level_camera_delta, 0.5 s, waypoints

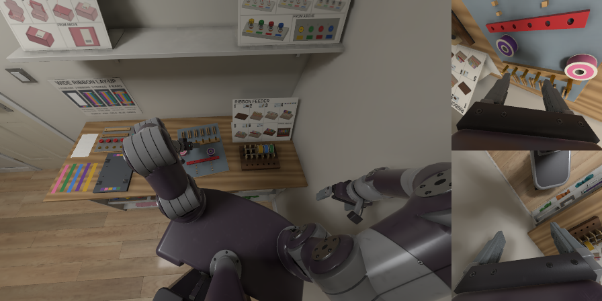R 418 604 130, 0 100 0, -93 0 36, 94. L -206 802 515, 40 75 52, -92 34 20, 66. Base. Head 21 59. Camera 911, 0 86 51, 100 0 0

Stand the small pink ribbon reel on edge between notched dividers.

L414528500520526535500 B500500500
